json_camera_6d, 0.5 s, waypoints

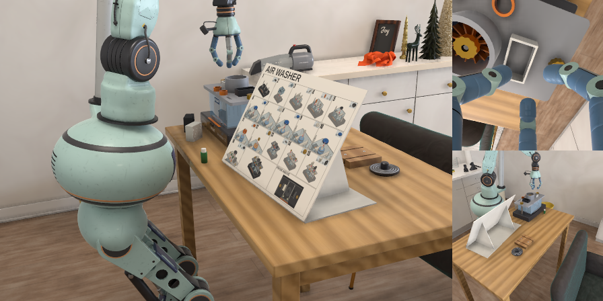R 6 -294 1629, 5 94 33, -13 -32 94, 36, tips 0 -26 146, 23 13 146, -22 13 146. Base. Camera 496, -4 -94 -34
{"arm": {"position": [0.006, -0.294, 1.629], "rotation": [-0.991, 0.087, -0.106, -0.129, -0.323, 0.937], "gripper": 0.036, "thumb": [0.000, -0.026, 0.146], "index": [0.023, 0.013, 0.146], "middle": [-0.022, 0.013, 0.146]}, "base": [0.000, 0.000, 0.000]}

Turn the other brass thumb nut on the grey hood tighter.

{"arm": {"position": [-0.005, -0.289, 1.670], "rotation": [-0.537, 0.309, -0.785, -0.843, -0.144, 0.519], "gripper": 0.038, "thumb": [0.000, -0.026, 0.146], "index": [0.023, 0.013, 0.146], "middle": [-0.022, 0.013, 0.146]}, "base": [0.000, 0.000, 0.000]}
